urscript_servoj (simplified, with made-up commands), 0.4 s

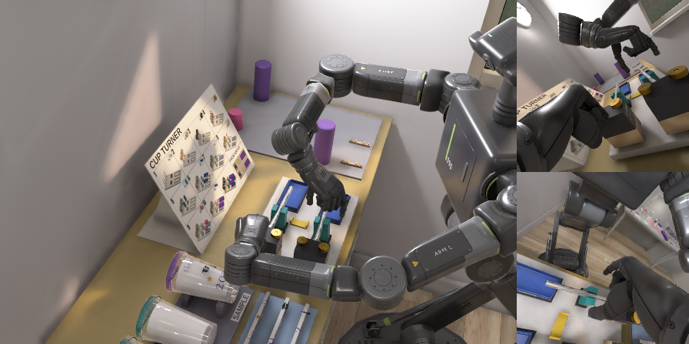R joints 88 26 -93 90 125 -86 -86, 365 -51 943, -5 -4 -100, -85 53 2, 50, tips 15 3 125, 15 94 126, 6 43 74, -10 40 66, -21 39 60. L joints 68 18 -64 42 133 -83 -91, 536 36 917, -16 -53 -84, 18 82 -55, 0, tips 21 -44 80, 17 -51 125, 6 -43 75, -10 -40 67, -22 -39 60. Torso joints 300. Base. Camera 669 1136 2029, -8 -77 -63, -100 6 6
right: servoj([1.5400, 0.4543, -1.6222, 1.5676, 2.1860, -1.4929, -1.5016])
right: rq_move(121)
right: set_thumb([0.015, 0.003, 0.125])
right: set_index([0.015, 0.094, 0.126])
right: set_middle([0.006, 0.043, 0.074])
right: set_ring([-0.010, 0.040, 0.066])
right: set_little([-0.021, 0.039, 0.060])
left: servoj([1.1890, 0.3146, -1.1205, 0.7372, 2.3135, -1.4431, -1.5856])
left: rq_move(255)
left: set_thumb([0.021, -0.044, 0.080])
left: set_index([0.017, -0.051, 0.125])
left: set_middle([0.006, -0.043, 0.075])
left: set_ring([-0.010, -0.040, 0.067])
left: set_little([-0.022, -0.039, 0.060])
set_torso([0.300])
set_base([0.000, 0.000, 0.0000])

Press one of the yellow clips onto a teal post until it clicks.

right: servoj([1.5420, 0.5462, -1.6459, 1.6087, 2.2099, -1.3536, -1.2718])
right: rq_move(188)
right: set_thumb([0.015, 0.021, 0.125])
right: set_index([0.015, 0.075, 0.125])
left: servoj([1.1770, 0.3045, -1.1305, 0.7194, 2.2993, -1.4373, -1.5989])
left: set_index([0.017, -0.050, 0.124])
left: set_little([-0.023, -0.039, 0.061])
set_base([0.000, 0.000, 0.0001])
